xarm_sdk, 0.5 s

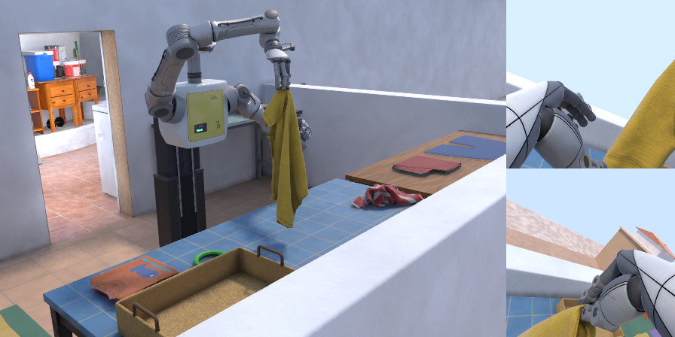R 671 -86 592, 22 -15 -97, 80 -55 26, 0, tips 17 41 135, 26 54 136, 9 55 137, -11 51 132. L 571 79 368, 45 -80 -41, -89 -36 -27, 59, tips 12 -13 134, 25 -88 135, 7 -89 135, -11 -89 132. Base. Camera 1850 -1432 810, -68 68 -28, 71 70 -3
right.set_servo_cartesian([671.3, -85.7, 592.2, 164.9, -0.1, 55.6])
right.set_gripper_position(0)
right.move_thumb(16.9, 40.8, 135.0)
right.move_index(25.6, 53.8, 135.6)
right.move_middle(9.3, 54.8, 137.2)
right.move_ring(-11.0, 50.8, 131.6)
left.set_servo_cartesian([570.7, 78.9, 367.7, -145.9, -60.6, -98.3])
left.set_gripper_position(487)
left.move_thumb(12.4, -12.9, 133.9)
left.move_index(24.8, -88.3, 135.4)
left.move_middle(6.9, -88.6, 134.9)
left.move_ring(-11.2, -89.1, 131.5)
base.move(0.0, 0.0, 0.0)

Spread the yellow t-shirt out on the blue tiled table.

right.set_servo_cartesian([678.6, -85.1, 592.4, 164.6, 0.3, 49.0])
right.move_thumb(22.3, 81.0, 113.7)
right.move_index(18.4, 31.2, 123.8)
right.move_middle(4.9, 39.9, 128.9)
left.set_servo_cartesian([572.3, 53.3, 359.9, -173.1, -69.3, -63.9])
left.set_gripper_position(489)
left.move_thumb(12.2, -12.6, 133.9)
left.move_index(24.8, -88.5, 135.4)
left.move_middle(6.9, -88.7, 134.9)
left.move_ring(-11.2, -89.3, 131.6)
base.move(0.0, 0.1, 0.0)
